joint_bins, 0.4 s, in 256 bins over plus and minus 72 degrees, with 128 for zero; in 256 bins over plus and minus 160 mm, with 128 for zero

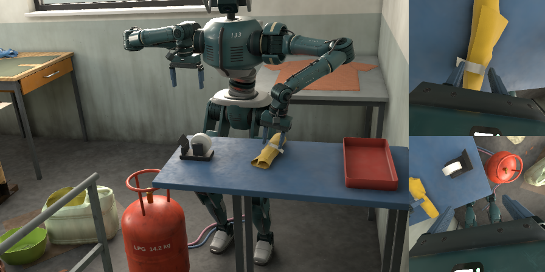R joints 101 20 -82 98 -78 100 -101, 415 -31 267, 0 0 -100, 0 -100 0, 110. L joints 98 70 -119 110 94 -63 37, 399 310 52, 0 -17 -98, 0 -98 17, 54. Torso joints 423. Base. Camera 1859 790 769, -81 -43 -40, -44 90 -7

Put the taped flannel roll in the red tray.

128 128 128 128 128 128 128 255 122 125 127 126 125 134 129 158 128 128 128 128
